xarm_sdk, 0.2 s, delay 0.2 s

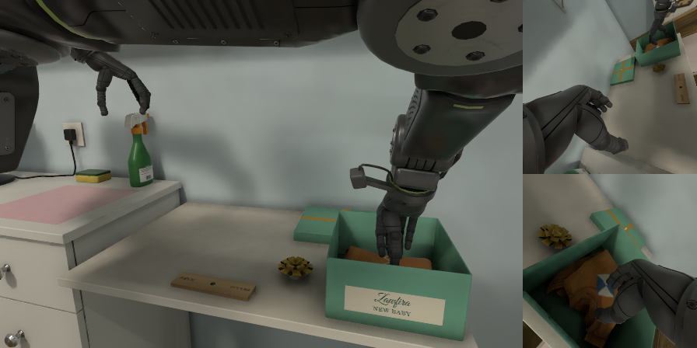R 450 -446 79, -16 -7 -99, 91 37 -17, 45, tips 12 11 104, 18 68 105, 3 68 105, -10 68 102, -23 70 92. L 383 72 312, 0 0 -100, -80 61 0, 59, tips 12 -3 105, 18 -75 106, 3 -75 105, -11 -76 103, -23 -77 91. Base. Camera -58 -512 326, 84 50 -22, 50 -86 -2
right.set_servo_cartesian([450.1, -445.7, 79.1, -170.1, 0.2, 112.0])
right.set_gripper_position(471)
right.move_thumb(12.5, 10.8, 104.4)
right.move_index(17.8, 68.0, 105.1)
right.move_middle(3.0, 68.1, 104.8)
right.move_ring(-10.5, 68.4, 102.3)
right.move_little(-23.1, 70.4, 92.0)
left.set_servo_cartesian([382.5, 72.2, 312.1, -179.9, 0.1, -127.3])
left.set_gripper_position(624)
left.move_thumb(12.4, -3.5, 104.6)
left.move_index(17.8, -75.3, 105.5)
left.move_middle(3.1, -75.3, 105.3)
left.move_ring(-10.8, -75.7, 102.6)
left.move_little(-23.1, -77.1, 91.0)
base.move(0.0, 0.0, 0.0)

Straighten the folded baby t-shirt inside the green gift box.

right.set_servo_cartesian([452.5, -445.2, 83.7, -171.2, 0.4, 103.1])
right.set_gripper_position(455)
right.move_thumb(12.5, 11.8, 104.4)
right.move_index(17.8, 67.9, 105.1)
right.move_middle(3.0, 67.1, 104.8)
right.move_ring(-10.4, 67.8, 102.3)
right.move_little(-23.0, 69.8, 92.0)
left.set_servo_cartesian([382.3, 72.3, 312.2, -179.8, 0.1, -127.3])
left.set_gripper_position(627)
left.move_index(17.7, -74.9, 105.5)
left.move_middle(3.0, -75.5, 105.3)
left.move_ring(-10.7, -75.3, 102.6)
left.move_little(-23.0, -77.6, 91.1)
base.move(-0.1, 0.0, 0.0)
